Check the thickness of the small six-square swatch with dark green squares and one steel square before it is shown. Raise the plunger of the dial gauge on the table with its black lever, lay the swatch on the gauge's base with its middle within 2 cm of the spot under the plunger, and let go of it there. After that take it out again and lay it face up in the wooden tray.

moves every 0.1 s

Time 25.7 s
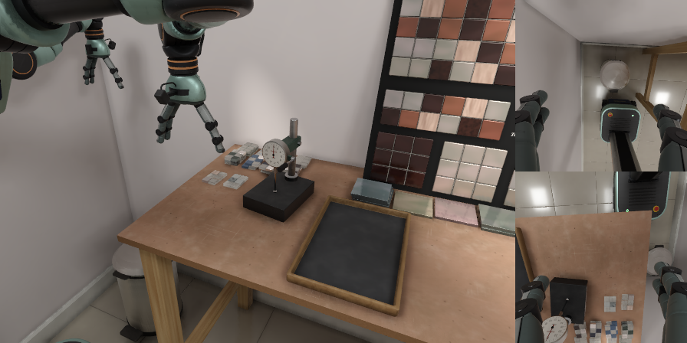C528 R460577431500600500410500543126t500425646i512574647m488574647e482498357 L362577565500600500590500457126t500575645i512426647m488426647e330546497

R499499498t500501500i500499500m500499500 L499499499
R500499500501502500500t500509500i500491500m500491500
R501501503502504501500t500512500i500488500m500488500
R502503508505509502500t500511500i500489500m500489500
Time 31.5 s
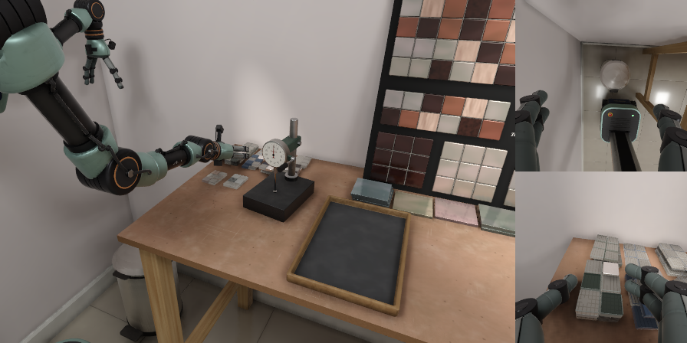C528 R478630526539544581592484465058t500462645i512537647m488537647e421584409 L362578565500600500590500457126t500575645i512426647m488426647e330546497

Rt500512500i500488500m500488500
Rt500502500i500499500m500499500
Rt500503499i500499499m500498499
Rt500506498i500498499m500495498
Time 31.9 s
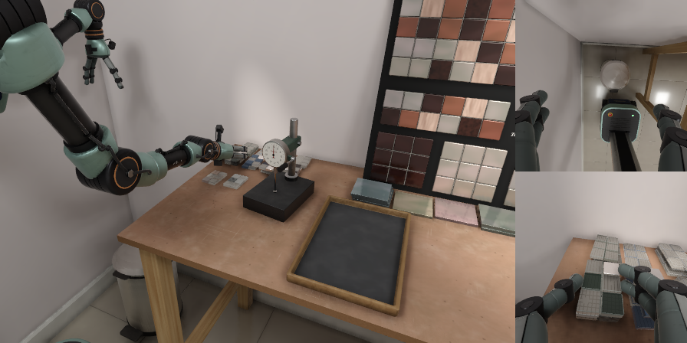C528 R478630526539544581592484465044t500469646i512530647m488531647e421584409 L362578565500600500590500457126t500575645i512426647m488426647e330546497

Rt500508498i500495499m500493499
Rt500508498i500494499m500492499
Rm500491499
Rt500507499m500490499
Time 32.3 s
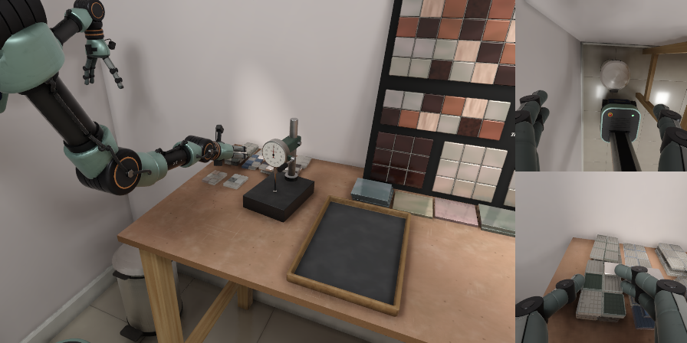C528 R478630526539544581592484465039t500471645i512525645m488531647e421584409 L362578565500600500590500457126t500575645i512426647m488426647e330546497

Rt500507499i500498500m500489498
hold
R499497499t500508499i500498500
R499496498
R498493496
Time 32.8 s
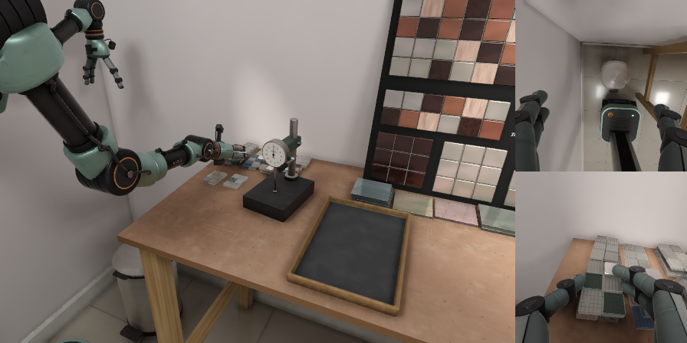C528 R478629526539544581592484465037t500472645i512522645m488531647e421584409 L362578565500600500590500457126t500575645i512426647m488426647e330546497

R498490494
R497487490502499500500
R496485484503498500500
R496484478505497499500
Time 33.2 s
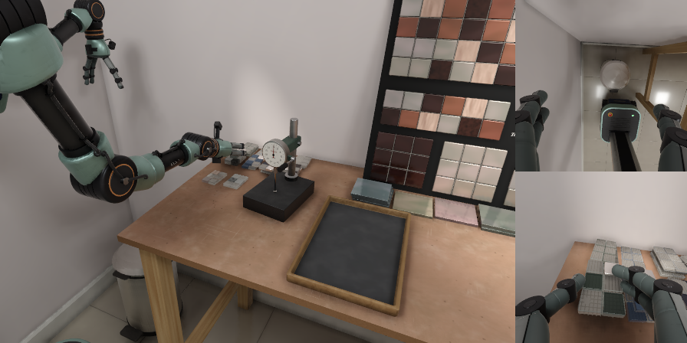C528 R477625522538542582593484466037t500472646i512521645m488531647e420586403 L362578565500600500590500457126t500575645i512426647m488426647e330546497

R497484473507497498500
R498486467508497498500
R498487462509497497500
R499489458510497497500
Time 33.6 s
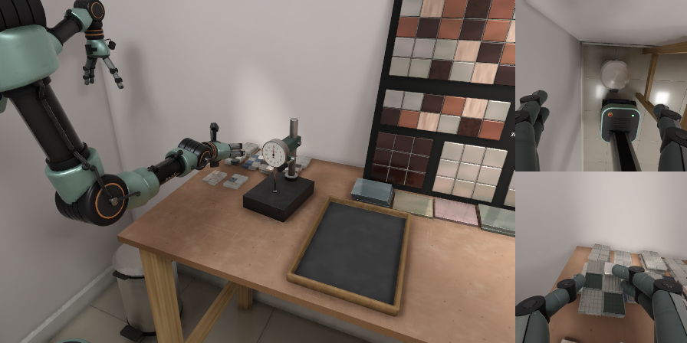C528 R476619509535532588594485468037t500472646i512521645m488531647e420589387 L362578565500600500590500457126t500575645i512426647m488426647e330546497

R500490457509498497500
R501492463507500497500
R500494470506501497500
R500495476505501498500
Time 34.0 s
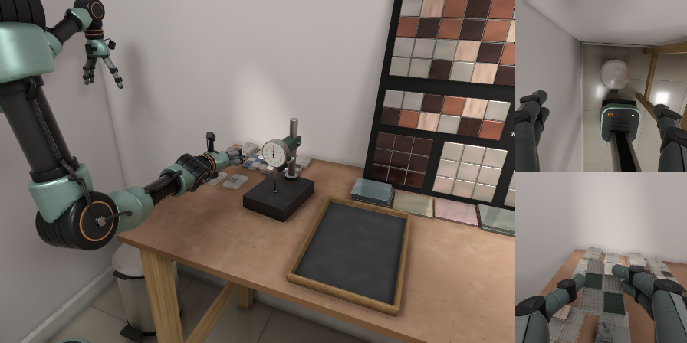C528 R476616494535521591593485468037t500472646i512521645m488531647e421588370 L362577565500600500590500457126t500575645i512426647m488426647e330546497

R500494473505502499500
R502493464505505499500
R503493459505507499500
R504494464504507500500
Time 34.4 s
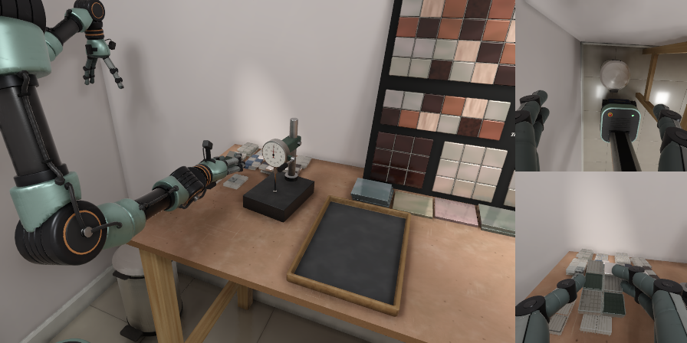C528 R477614480541514590591486461037t500472646i512521645m488531647e421584357 L362578565500600500590500457126t500575645i512426647m488426647e330546497

R505495472502506500500
R505496476501506500500
R508497473500507501500
R512499467498509501500
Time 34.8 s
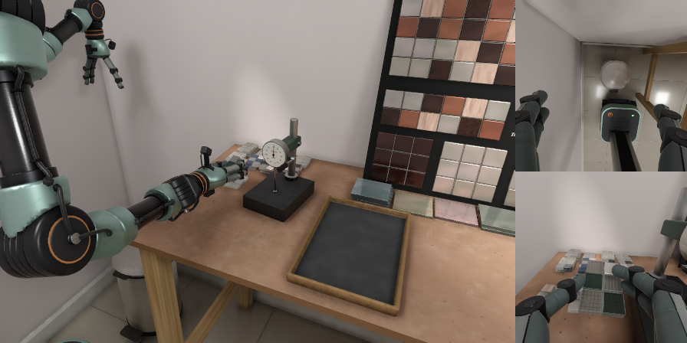C528 R480613468549513586587487453037t500472646i512521645m488531647e422581347 L362578565500600500590500457126t500575645i512426647m488426647e330546497

R517501463496511501500
R521502465495511501500
R524503469494510502500
R525504473494509502500
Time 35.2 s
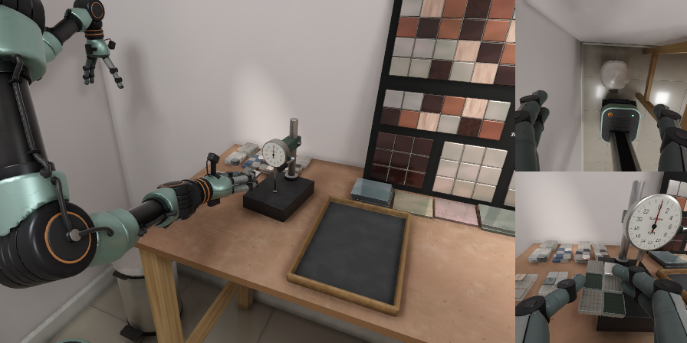C528 R489614454560520577580485442037t500472646i512521645m488531647e429574338 L362577565500600500590500457126t500575645i512426647m488426647e330546497

R522504478494508502500
R519503482495506502500
R514501486496505502500
R509500490497503501500
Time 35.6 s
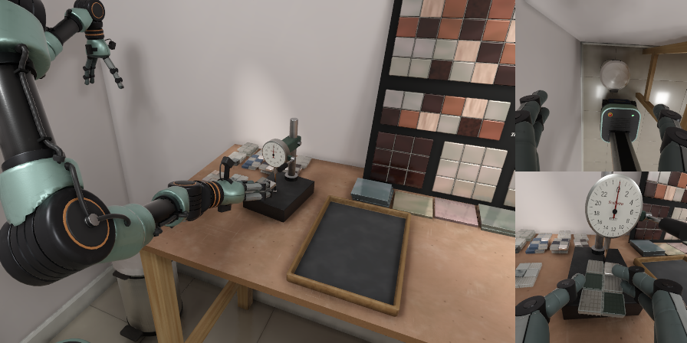C528 R498616446566528570575483436037t500472646i512521645m488531647e436568335 L362577565500600500590500457126t500575645i512426647m488426647e330546497

R505500494499502501500
hold
hold
hold
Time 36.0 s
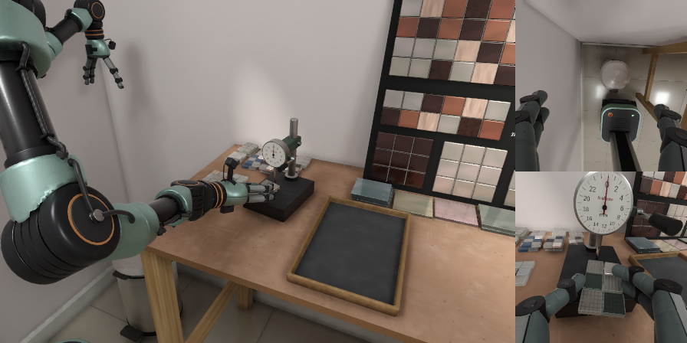C528 R499616444567529568574483435037t500472646i512521645m488531647e438567335 L362578565500600500590500457126t500575645i512426647m488426647e330546497

hold
hold
R498498500
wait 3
R500501501
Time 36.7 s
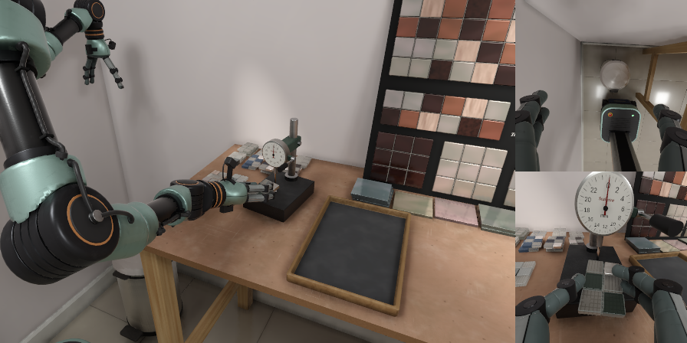C528 R499616444567529568574483435037t500472646i512521645m488531647e438567335 L362578565500600500590500457126t500575645i512426647m488426647e330546497

R501505503
R502509504
R501511505
R502510504
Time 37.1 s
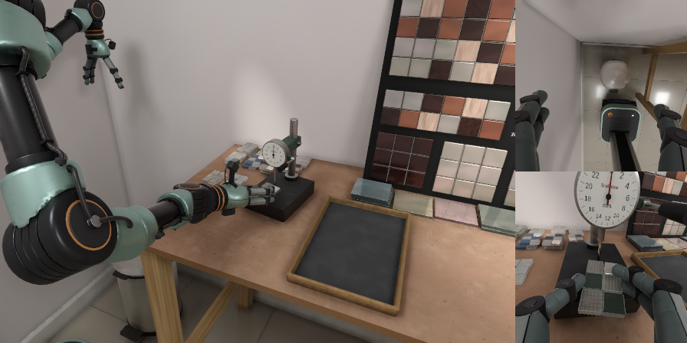C528 R500620446567529568574483435037t500472646i512521645m488531647e435571338 L362578565500600500590500457126t500575645i512426647m488426647e330546497

R501509503
R501507501
R500504500
hold
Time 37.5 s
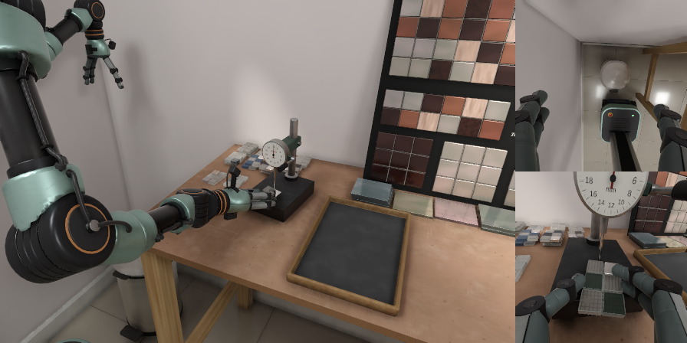C528 R501623447567529568574483435037t500472646i512521645m488531647e433573340 L362577565500600500590500457126t500575645i512426647m488426647e330546497

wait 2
Rt500504499m500494499
R498498498t500499500m500499500
Rt500498500i500502500m500502500
R498497497499500499500t500497500i500503500m500503500
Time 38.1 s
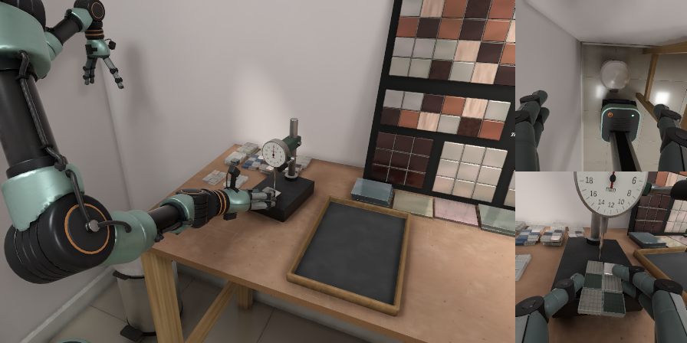C528 R501623447567529568574483435039t500470646i512521645m488532647e433573340 L362578565500600500590500457126t500575645i512426647m488426647e330546497

R498496497497499499500t500497500i500505500m500504500
R498495496495496499500t500493500i500512501m500507500
R498493496492493499500t500485500i500520501m500514500
R499491496490491498500t500479499i500526501m500521499
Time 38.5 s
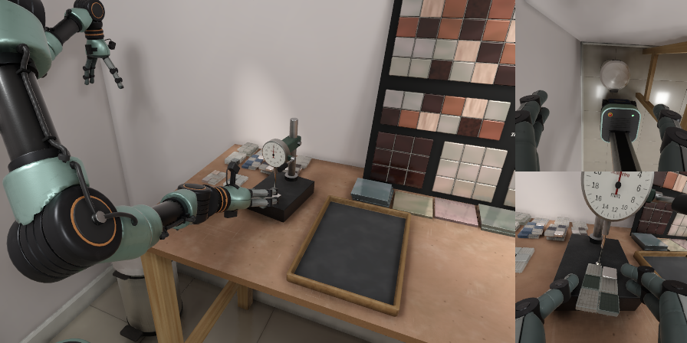C528 R500621446563535570578476442063t500460646i512536646m488543647e438569337 L362578565500600500590500457126t500575645i512426647m488426647e330546497

R498490496488489497500t500478499i500528500m500525499
R498490496486487497500t500473499i500529500m500527499
R498491496487488497500t500479501i500523500m500519500
R498491496488489495500t500486501m500511500
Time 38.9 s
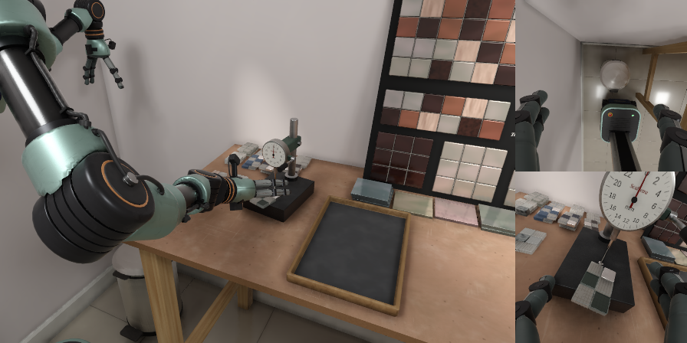C528 R499618444552545572585463462124t500430646i512570647m488572647e450556333 L362577565500600500590500457126t500575645i512426647m488426647e330546497

R497494494492492493500i500507500
R497496493495493492500t500495499m500501500
R497498492497494490500t500497499
R497499492499495489500
